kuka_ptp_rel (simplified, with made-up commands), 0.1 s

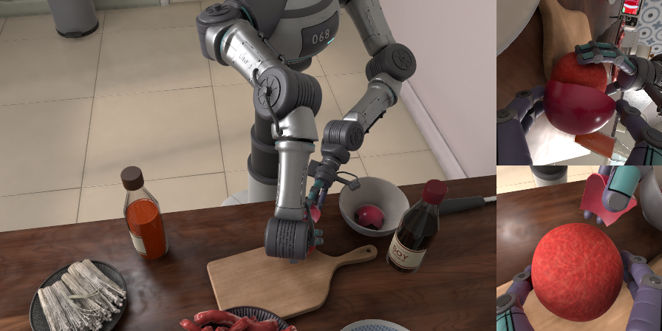R joints 99 10 -34 61 -128 84 83, 337 -276 52, -28 51 -81, 72 67 17, 70, tips 0 -42 96, 8 39 97, -8 39 97. L joints 57 -6 90 75 29 23 31, 319 -227 71, 30 -86 -42, 14 -40 91, 61, tips 0 38 96, 8 -35 97, -8 -34 97. Torso joints 336. Camera 637 -669 783, -50 45 -74, 67 74 -1

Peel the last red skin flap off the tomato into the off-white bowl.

R: GRIP(54.9)
L: PTP_REL {A1 -0.05, A2 0.52, A3 0.28, A4 1.17, A5 -0.31, A6 0.69, A7 0.21}
L: GRIP(46.0)
